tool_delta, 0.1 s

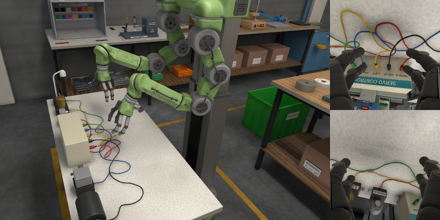R -326 671 1323, -8 100 -3, 72 4 -69, 126, tips 19 -71 147, 18 71 147, -18 72 147, -18 -71 147. L -202 684 1020, -46 88 -9, 37 10 -92, 75, tips 18 46 146, 18 -45 145, -18 -45 145, -18 45 145. Base. Camera 795, 3 50 87, 100 -5 0

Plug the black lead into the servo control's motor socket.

R500500500500500500499t500500500i500500500m500500500r500500500 L516496486503496502531t500517501i500481501m500481501r500519501 B500500500
